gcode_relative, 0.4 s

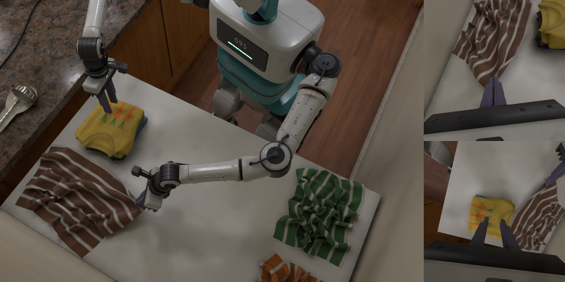R 517 -243 1012, 8 7 -99, 90 43 10, 34. L 667 31 868, 37 -33 -87, -79 -61 -10, 2. Base. Camera 772 473 2121, -32 -30 -90, -69 73 0

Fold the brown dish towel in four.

T1 G91 G1 X0.6 Y0.9 Z0.0 A0.1 B0.1 C0.5 S33.8
T2 G91 G1 X-0.3 Y0.9 Z0.0 A0.0 B0.0 C0.0 S0.0
M100 (base) 0.0 0.0 11.0
